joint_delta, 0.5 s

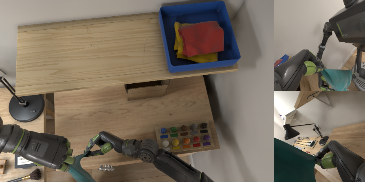R joints 29 39 -44 107 88 -35 42, 441 -3 143, -27 91 -31, 96 26 -8, 0, tips 16 38 125, 24 49 125, 8 49 126, -10 43 56, -22 42 51. L joints 99 31 -76 84 143 -83 -55, 396 25 367, -19 -22 -96, 44 85 -28, 0, tips 15 -43 125, 24 -50 126, 5 -49 126, -10 -43 56, -22 -42 51. Torso joints 470. Base. Camera 338 -149 1044, 31 -8 -95, -22 -98 1

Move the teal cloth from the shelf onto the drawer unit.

R498503500506498501502500t500518493i497493497m498491495r500500500l500500500 L502502501507501502503500t501481494i497509496m500509495r500500500l500500500 B501500500
